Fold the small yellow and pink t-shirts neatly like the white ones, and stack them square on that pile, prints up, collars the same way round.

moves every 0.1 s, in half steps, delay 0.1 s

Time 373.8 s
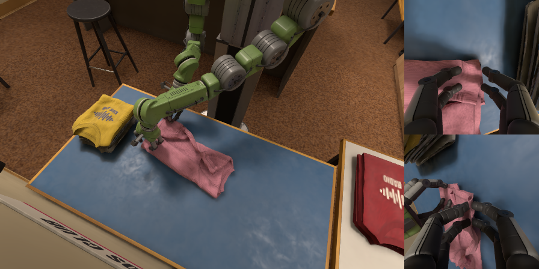C558 R481684384471586458549551571000t518492645i518507644m482507644r482491644e508653483 L459694360483598511419479555036t519527647i518474646m482474646r482526647e537622390

R504488501
R502488502
R502486502
R504486503498500502500
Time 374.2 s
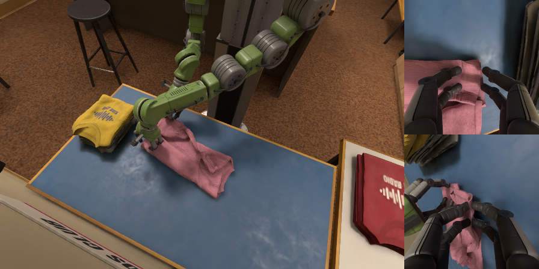C558 R482681384471586457549552570000t518492645i518507644m482507644r482491644e508653483 L459694360483598511419480555036t519527647i518474646m482474646r482526647e537622390

R504488503 Lm500497502
R502488502 Li500496501
R502488502500500502500
R504488503498500502500
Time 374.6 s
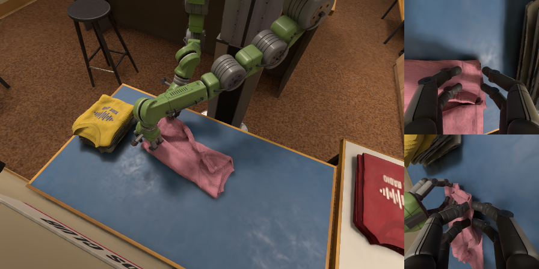C558 R482679385470585456548553570000t518492645i518507644m482507644r482491644e508652484 L459694360483598511419480555037t519527647i518473646m482474647r482526647e537622390

R504486503
R504486503
R504486503498500502500
R504488503 Lm500496501
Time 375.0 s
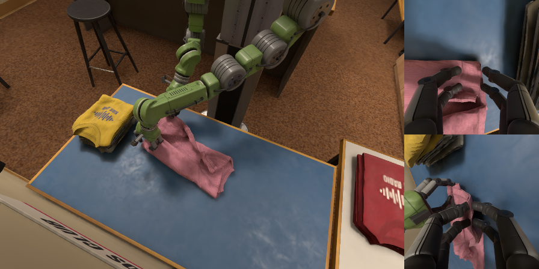C558 R482676385470584455548554569000t518492645i518507644m482507644r482491645e508652484 L459694360483598511419480555037t519527647i518473646m482474647r482526647e537621390

R504488503 L504508503
R504486503500500502500
R504486503
R504486503498500502500
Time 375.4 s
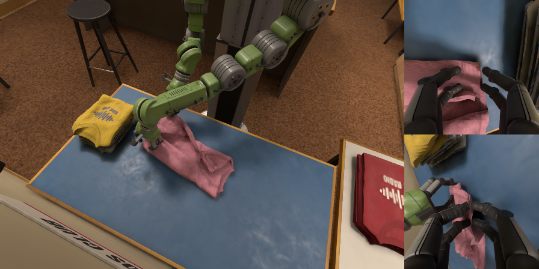C558 R482674385469583455547555569000t518492645i518507644m482507644r482491645e508652484 L459694360483598511419480555037t519527647i518473646m482474646r482526647e537621390

R503486505
R505486505 Lm500496502
R505486503498500500500 Lm500495502
R502500500500500500500
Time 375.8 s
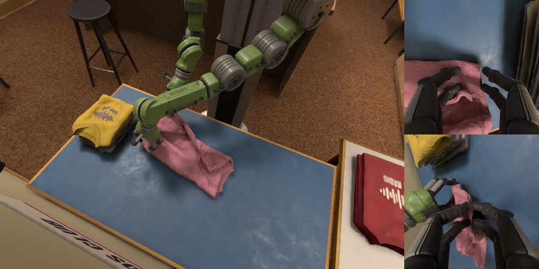C558 R483672386468583454547556568000t518492645i518507644m482507644r482491645e507651485 L459694360483598511419480555037t519527647i518473646m482474646r482526647e537621390

hold
hold
hold
hold
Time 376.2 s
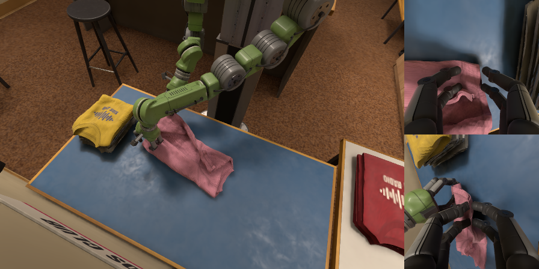C558 R482672385468583454547556568000t518492645i518507644m482507644r482491645e507651485 L459694360483598511419479555038t519527647i518473647m482474647r482526647e537621390

hold
Lm500494501
Li500498501
R504498503498500500500
L504506501
hold
L506504499
Lm500495502
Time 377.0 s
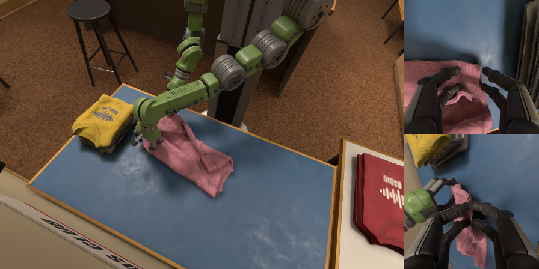C558 R482672386468583453547556568000t518492645i518507644m482507644r482491645e508651485 L459694360483598511419479555038t519527647i518473647m482473646r482526647e537621390

L501504496
L498504491
R502498500 L498502489
L498502489m500497501
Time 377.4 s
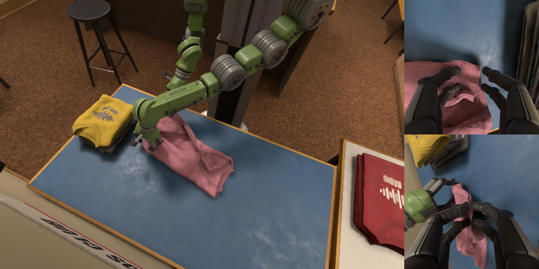C558 R483672386468583453547556568000t518492645i518507644m482507644r482491645e507651485 L459693359483598512419479555038t519527647i518472647m482472647r482526647e536620389

L496502491i500499500
L496502491i500501500
L496502491i500501500m500498501
L496502491
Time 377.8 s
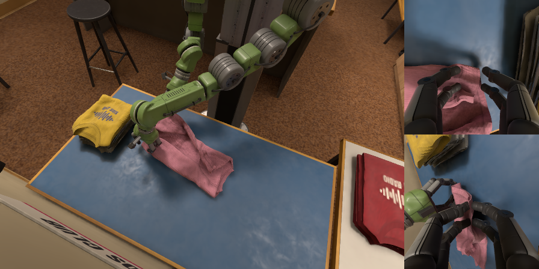C558 R482672385468583453547556568000t518492645i518507644m482507644r482491645e508651485 L458693357483598512419479555039t519527647i518472647m482471647r482526647e534618387

L496502491i500501499m500498500
L496502489m500498500
L496500491
L494500491m500498500
